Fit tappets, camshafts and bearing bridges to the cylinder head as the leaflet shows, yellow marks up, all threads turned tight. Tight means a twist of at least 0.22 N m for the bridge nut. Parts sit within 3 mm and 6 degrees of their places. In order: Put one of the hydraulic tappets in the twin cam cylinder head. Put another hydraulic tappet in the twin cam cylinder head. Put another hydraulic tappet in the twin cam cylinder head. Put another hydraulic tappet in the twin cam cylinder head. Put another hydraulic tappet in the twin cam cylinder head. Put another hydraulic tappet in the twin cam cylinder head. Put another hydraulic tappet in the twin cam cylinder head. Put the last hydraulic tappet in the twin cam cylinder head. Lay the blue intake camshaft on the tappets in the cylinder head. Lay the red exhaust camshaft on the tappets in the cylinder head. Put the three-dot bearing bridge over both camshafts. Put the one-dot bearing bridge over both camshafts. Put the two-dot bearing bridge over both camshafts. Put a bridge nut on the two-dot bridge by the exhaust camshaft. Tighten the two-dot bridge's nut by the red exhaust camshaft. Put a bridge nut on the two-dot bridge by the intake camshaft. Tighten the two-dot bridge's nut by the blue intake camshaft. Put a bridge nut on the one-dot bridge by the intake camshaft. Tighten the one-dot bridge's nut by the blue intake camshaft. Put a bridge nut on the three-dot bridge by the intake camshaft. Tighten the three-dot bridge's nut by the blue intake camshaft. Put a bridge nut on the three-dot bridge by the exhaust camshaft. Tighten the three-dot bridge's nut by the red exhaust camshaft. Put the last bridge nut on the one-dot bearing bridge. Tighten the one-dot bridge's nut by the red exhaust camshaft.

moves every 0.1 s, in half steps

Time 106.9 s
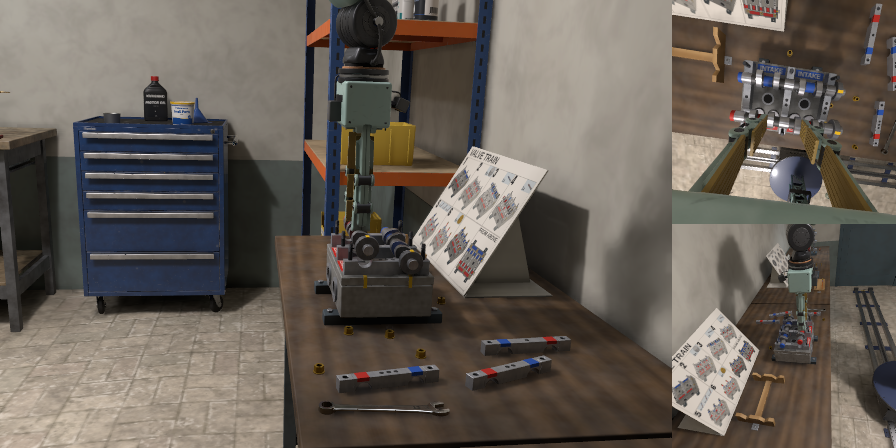C514 R515564528500600500513500401065e452382504

hold
R500496500
hold
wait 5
R498492499
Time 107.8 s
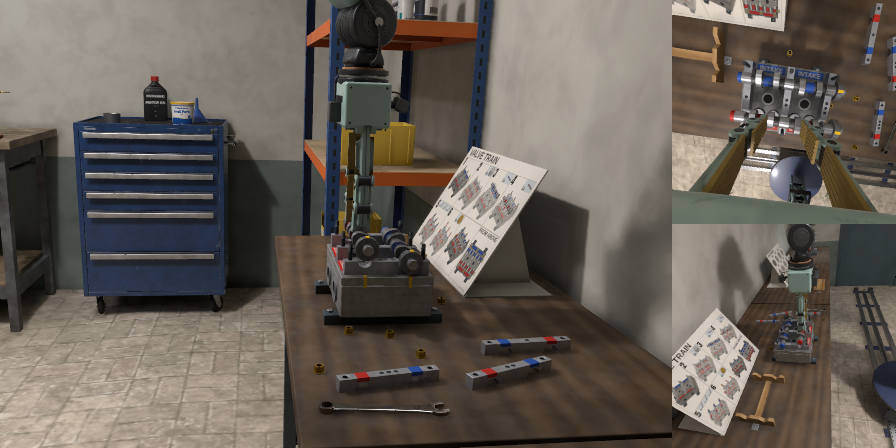C514 R515564528500600500513500401065e452382504

hold
hold
hold
R501500498
R503506500
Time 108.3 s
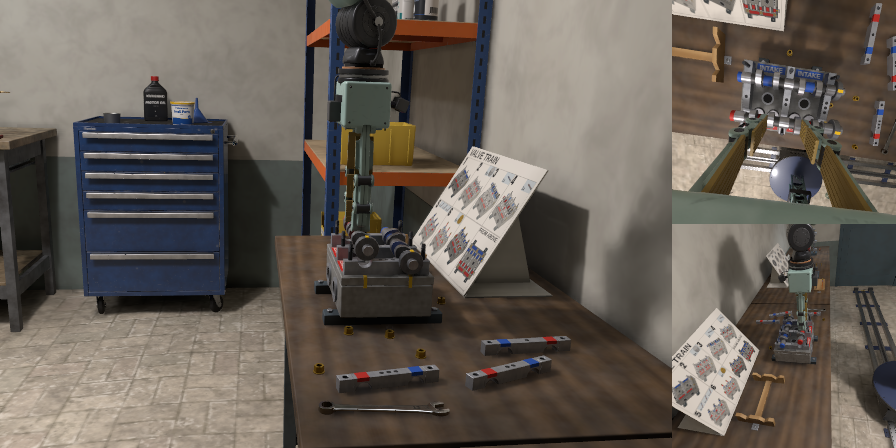C514 R515564528500600500513500401065e452382504

R502512501
R499514502
R498514499
R498512499
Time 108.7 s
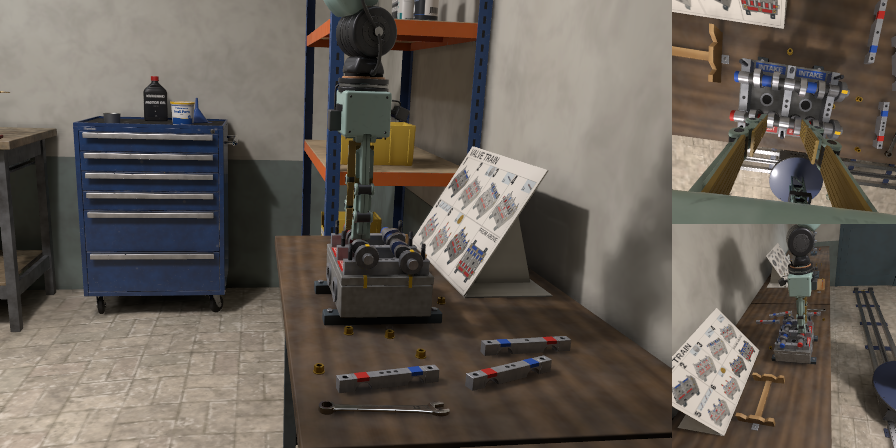C514 R515568528500600500513500401065e454385504

R500506500
R500502500
R500498500
hold
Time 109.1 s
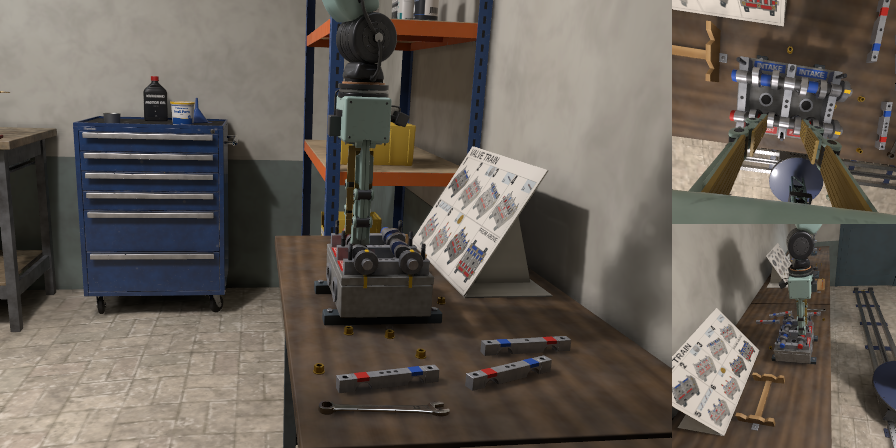C514 R515570528500600500513500401065e455386505

hold
R500500500500500500511
hold
hold
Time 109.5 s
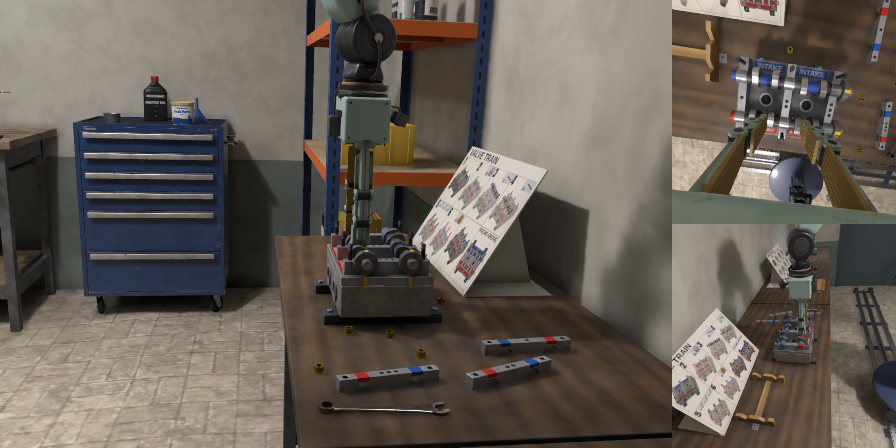C514 R515570528500600500513500401072e455386505

hold
hold
hold
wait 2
R501490498
